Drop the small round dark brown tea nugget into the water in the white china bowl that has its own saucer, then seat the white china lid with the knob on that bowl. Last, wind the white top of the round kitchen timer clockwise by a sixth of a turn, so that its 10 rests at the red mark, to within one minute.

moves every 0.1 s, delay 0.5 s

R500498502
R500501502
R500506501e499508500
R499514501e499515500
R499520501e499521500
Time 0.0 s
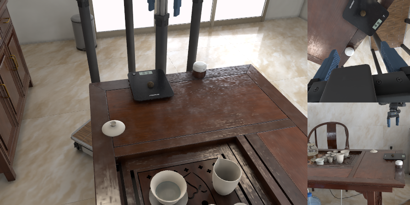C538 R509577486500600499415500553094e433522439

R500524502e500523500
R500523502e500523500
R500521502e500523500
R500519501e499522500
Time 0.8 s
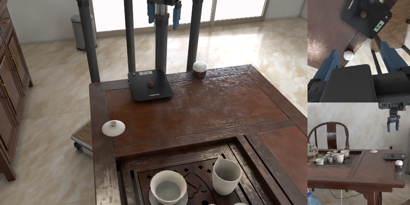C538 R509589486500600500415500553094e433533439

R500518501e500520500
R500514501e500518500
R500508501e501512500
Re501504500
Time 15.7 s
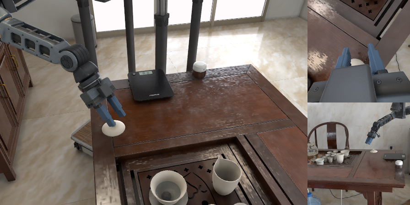C538 R471635407553579470446503416040e365566463

hold
R500498501
hold
R501499500
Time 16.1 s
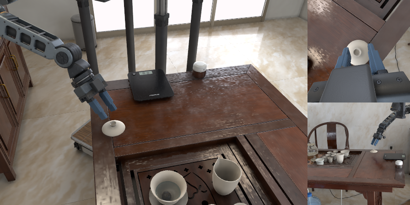C538 R463640420553579469450500414040e356560470

R507504499500500501500
R512510498
R511516498
R506520500
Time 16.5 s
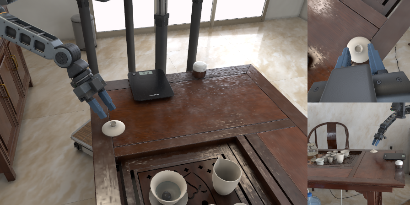C538 R462641421554579469450500413040e354561471

R502517501
R501512501
R500506501
hold
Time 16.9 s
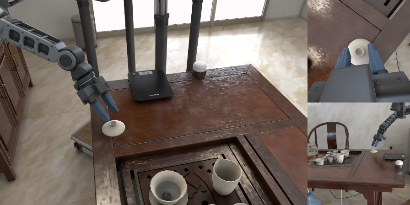C538 R466644420553579470450500413040e357563470

hold
hold
hold
R501498500
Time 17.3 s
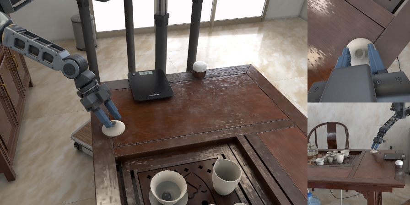C538 R467651420553579470450500413040e359569469

R501499500
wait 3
R500498501500500500496
hold
hold
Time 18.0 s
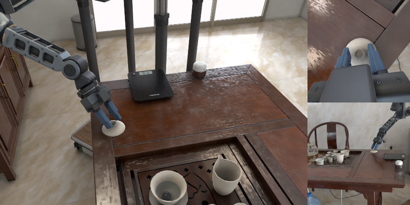C538 R467651420553579469450500413040e359570469

hold
R500499501500500500496
hold
R500498501500500500496
hold
R501498501499500500496
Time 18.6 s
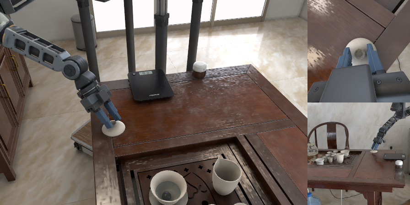C538 R467651420553579470450500413036e359570469

hold
R500499501500500500496
hold
hold
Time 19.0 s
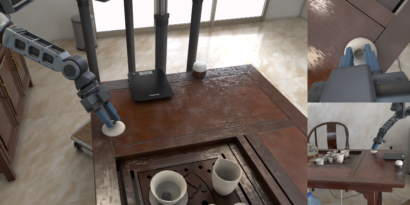C538 R467651420553579470450500413028e359570469

hold
R500494501500500500496
R500485500
R504474496499501500500
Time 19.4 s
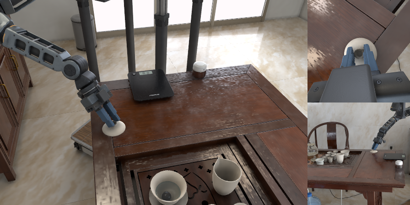C538 R467651420553579469450500413023e359570470

R510464490497503500500
R519463480496506500500
R528471469495509500500
R533479461495511501500
R533483457496511502500e540511474
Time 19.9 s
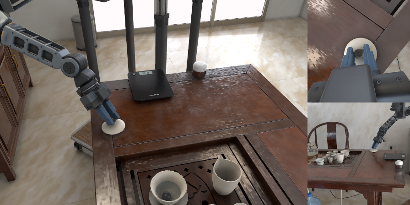C538 R467648420553579469450500413023e359568469

R532486456498510502500
R532489456500509502500
R531491456500509502500
R530494455501508501500
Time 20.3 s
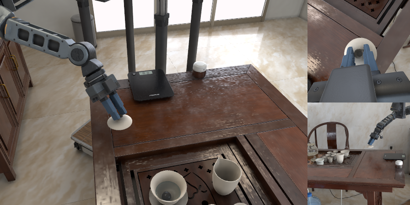C538 R476635410549577460442495419023e364566464

R529497454502507500500
R529500453503506499500
R526504455502504498500e548504489
R522506460502503497500e543508494
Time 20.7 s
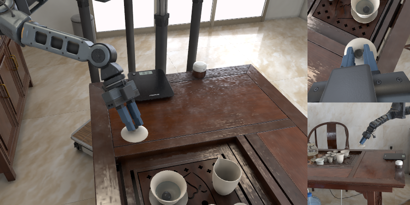C538 R489630390540578452431491428023e382567452

R517507467501502496500
R513506476500501497500
R507504486500500498500
R502500494
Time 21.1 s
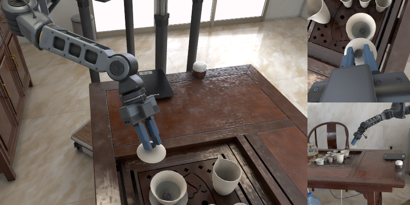C538 R502630370536580452425494434023e403564444

hold
hold
hold
R503505497
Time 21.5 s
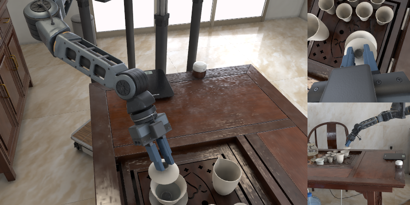C538 R510633358538579453423499436023e419567442

R507513492
R508517493
R504516495
R502513498499500499500
R501510500
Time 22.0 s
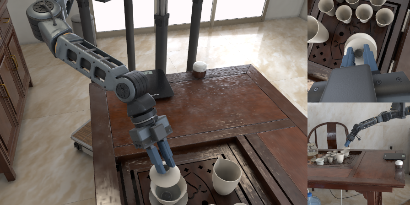C538 R510634356539579453423500436023e421568442

hold
hold
hold
R500499501500500500513
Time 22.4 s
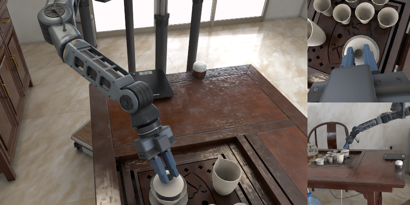C538 R512641353539579453423500436023e429571443

hold
hold
hold
hold
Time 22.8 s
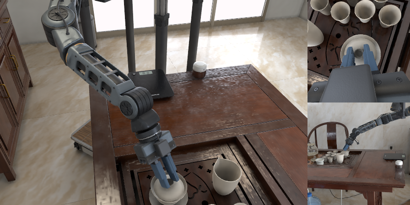C538 R513644353540578452423500436023e430573443

hold
hold
hold
hold
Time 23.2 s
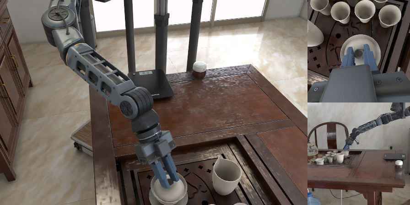C538 R513644353540578453423500436024e430573443

hold
R499497501
hold
hold
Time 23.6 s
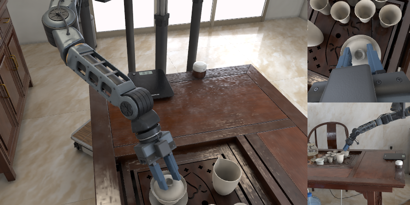C538 R513644353540579453423500436036e430574443

R500497502
hold
hold
hold
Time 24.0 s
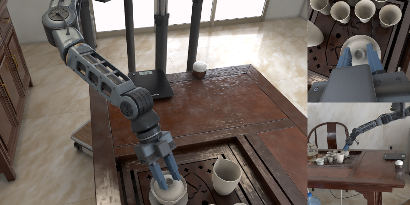C538 R513644353540579453423500436036e430573443

R500494501e501497500
R500487501e501490500
R500479501e501483500
R499474501e500478500
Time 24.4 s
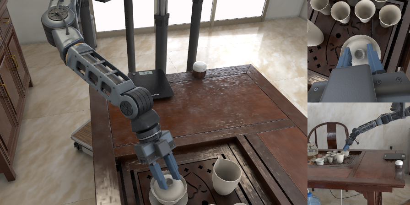C538 R513644353540579453423500436036e430573443

R499471502e499475499
R500472502e500476499
R500475501e501477500
R500476501e501478500
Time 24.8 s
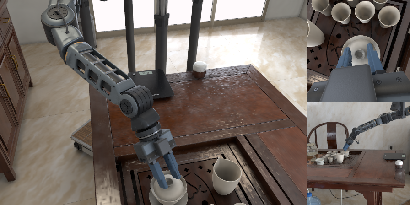C538 R513642353540579453423500436036e430571443

R500475501e500478500
R500477502e501480500
R499479502e501480501
R499483502e503483501
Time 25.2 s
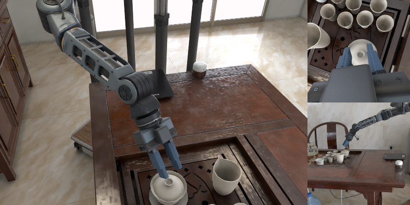C538 R513631353540579453423500436036e429561443

R500490501
hold
hold
hold
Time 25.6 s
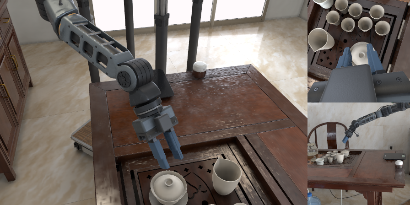C538 R513621353540579453423500436036e429552443

hold
R502500513500500499540
R505504526501500498540
R508508539502499496540
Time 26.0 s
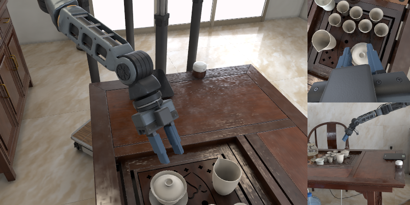C538 R513618353540579453423500436036e430547443

R510510548502499495540
R511511554502500496540
R512509555502501496534e480521510
R513509556503501497500e484524512
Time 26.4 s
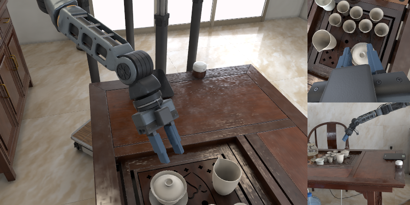C538 R513618354540578453423501436036e428548443

R512507554503502498500e489523512
R512506555504503499500e494521511
R512505556504504500500e499520511
R513505555504505501500e504519510
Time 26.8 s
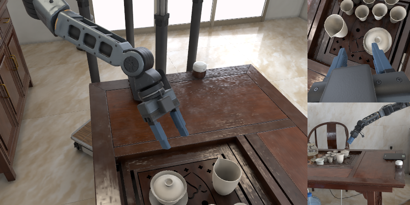C538 R517622373545577455424507436061e418552446

R513504554504505502500e508518509
R513504555505505503500
R513503555505506503500
R514502555505506503500
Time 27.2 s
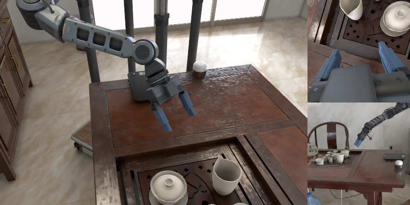C538 R522626396546578457422512439086e412562451

R514502556506507504500e524515509
R514502555507507505500e528515510
R515502555507506505500e531513509
R515502556507506506500e534512510
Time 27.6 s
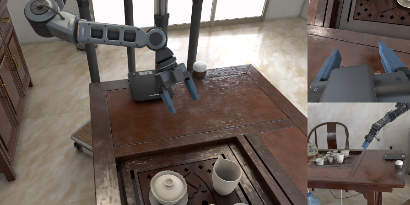C538 R527629419541581459417514446086e415570455

R515501556508507506500
R515501555509507506500
R516502556509507506500e539502509
R516502556510506507500e541497508
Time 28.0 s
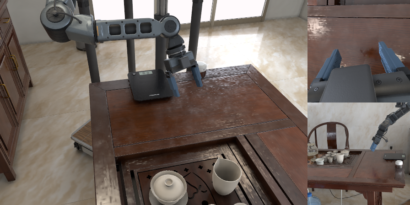C538 R533630442532587462411514456086e425576458

R516502556511506507500
R517503555511506507500
R517504555512506507500
R516503551512505506500e531507522
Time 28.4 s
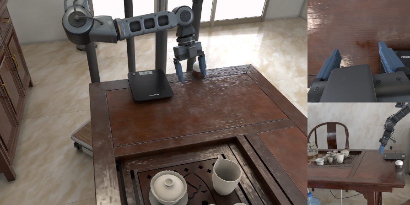C538 R540632466521593470407511466086e440581463

R514503546511504505500e526507522
R511502535509503504500e519505517
R508501524506502503500
R504500512
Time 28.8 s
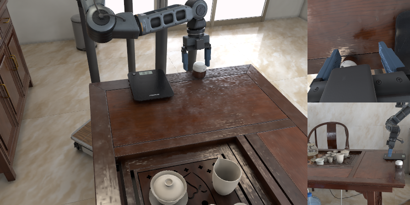C538 R547634489509598484403505476086e458581468

R501499504501500500500
hold
hold
hold
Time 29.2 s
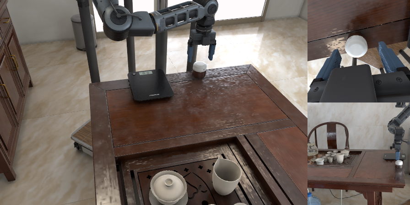C538 R553635508500600500401500483086e469583477

hold
hold
R499499501
hold
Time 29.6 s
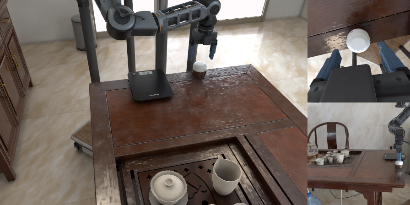C538 R554636510499600503401499484086e471583478

hold
hold
R500506501
R501514500
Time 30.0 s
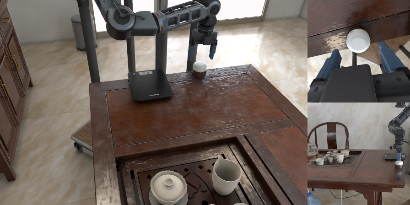C538 R554636510499600503401500484086e471583478

R501518500
R500518500
R499515500500499499500
R499510500
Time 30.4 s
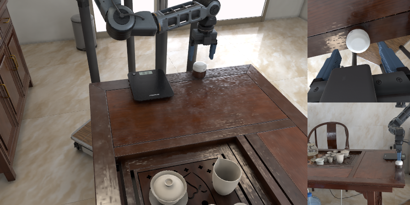C538 R554636510499600503401500484086e471584479

R500504501
hold
R500499501
hold
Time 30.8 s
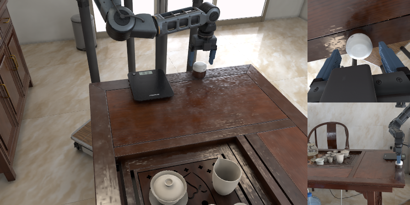C538 R555643510499600503401499484086e471585480

R500498501500500500493
hold
hold
R499499501
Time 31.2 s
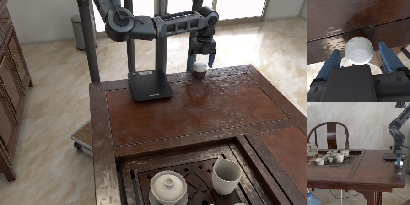C538 R555647510500600503401500483086e470586480

hold
R500498501500500500493
R500498501
R500498501500500500493
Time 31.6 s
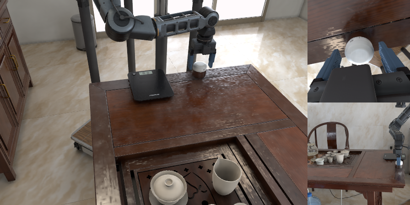C538 R555646510500600503401500483086e470586480

hold
R499499501500500500493
hold
R499499501499500500493
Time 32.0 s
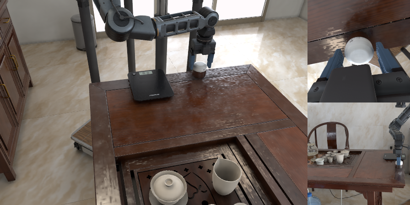C538 R555647510500600503401500483072e470586480

hold
R500499501
R500500501
R500504501
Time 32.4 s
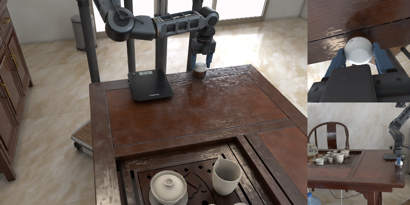C538 R555646510500600503401500483061e470586480

R500509501500501500500
R500510502500505500500e498508507
R499510502499509500500
R499510502499514500500
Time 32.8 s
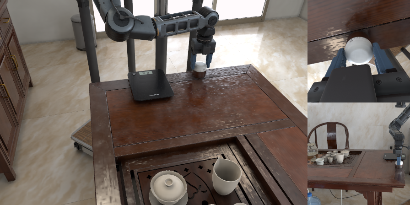C538 R555646510500600503401500483061e470586480

R499510502499517500500
R499510502500518500500
R499510502500518500500
R500510502500518500500
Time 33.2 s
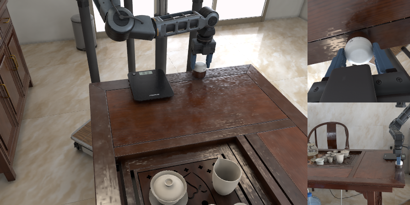C538 R555646510500600503401500485061e470586481

R500510502499518500500e496510512
R500510502499519500500
R500510502499519500500
R500510502500518500500
